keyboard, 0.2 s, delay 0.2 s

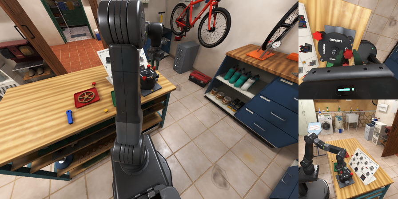R 39 380 655, 0 100 0, 76 0 -65, 30. Base. Camera 586, 0 74 67, 100 0 0

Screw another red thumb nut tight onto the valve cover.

> d1 f10 q1 x30
